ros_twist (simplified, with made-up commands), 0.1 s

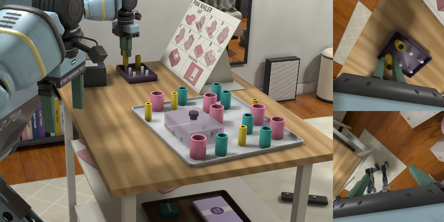R 360 -239 288, 0 0 -100, 0 -100 0, 110. L 93 835 82, 0 0 -100, 87 -49 0, 21. Base. Camera 806 -1110 698, -25 89 -38, 96 28 2

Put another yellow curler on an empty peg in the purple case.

right_twist: {linear: {x: 0.000, y: 0.000, z: 0.000}, angular: {x: 0.00, y: 0.00, z: 0.00}}
right_gripper: {position: 0.110}
left_twist: {linear: {x: 0.004, y: -0.001, z: -0.069}, angular: {x: 0.00, y: 0.00, z: 0.00}}
left_gripper: {position: 0.018}
cmd_vel: {linear: {x: 0.000, y: 0.000}, angular: {z: 0.00}}
